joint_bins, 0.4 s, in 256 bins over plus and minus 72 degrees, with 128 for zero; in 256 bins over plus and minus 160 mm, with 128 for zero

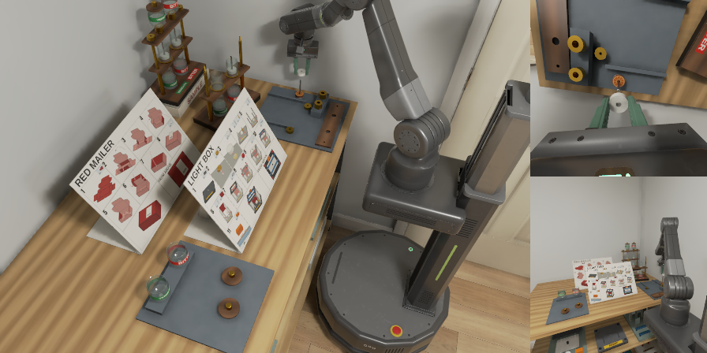R joints 30 48 74 0 58 47, 517 -343 121, 0 0 -100, 97 22 0, 31. Torso joints 534. Base. Camera 162 1042 1165, 22 -61 -76, -94 -34 0

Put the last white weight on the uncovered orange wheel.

128 129 127 128 128 128 1 128 128 128 128
